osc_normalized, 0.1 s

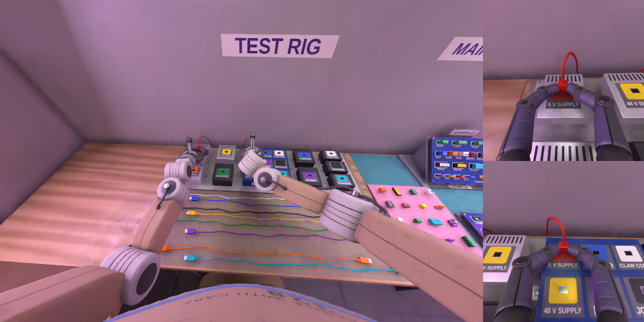R 615 -47 875, 83 -6 -55, -8 -100 -1, 8, tips 0 -13 145, 0 12 145. L 624 195 870, 90 -2 -43, -3 -100 -1, 8, tips 0 12 145, 0 -13 146. Base. Head 0 48. Camera 95 0 1378, 67 0 -74, 0 -100 0

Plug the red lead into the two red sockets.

[-0.009, 0.005, -0.006, -0.009, -0.076, -0.001, 1.00, 0.000, 0.000, 0.000, 0.000, 0.000, 0.000, -0.008, -0.001, -0.002, 0.004, -0.076, 0.001, 1.00, 0.000, 0.000, 0.000, 0.000, 0.000, 0.000, 0.000, 0.000, 0.000, 0.000, 0.000]
